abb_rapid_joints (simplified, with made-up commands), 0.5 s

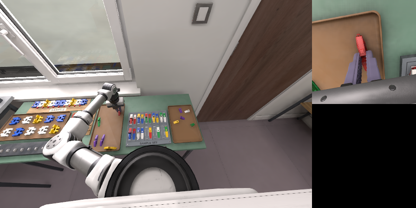R joints -71 73 97 86 108 82 -22, 733 242 24, 0 1 -100, 8 -100 -1, 11. Torso joints 636. Base. Camera 245 -5 720, 61 -4 -79, -6 -100 0
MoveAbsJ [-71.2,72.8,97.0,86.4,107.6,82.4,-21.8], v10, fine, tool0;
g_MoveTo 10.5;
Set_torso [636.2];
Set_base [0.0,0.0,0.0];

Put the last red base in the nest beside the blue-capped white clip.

MoveAbsJ [-75.7,74.5,95.7,100.4,107.0,87.4,-29.7], v150, fine, tool0;
g_MoveTo 0.0;
